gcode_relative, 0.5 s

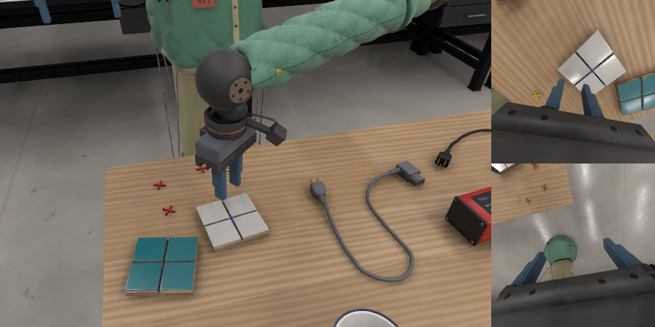R 550 -330 296, 0 0 -100, 0 -100 0, 110. L 806 -125 54, 0 0 -100, 66 -75 0, 34. Camera 1312 -229 521, -75 20 -63, 26 97 0

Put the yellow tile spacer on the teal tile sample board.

T2 G91 G1 X-83.0 Y11.7 Z-7.1 A-0.2 B-0.1 C-15.4 S33.6
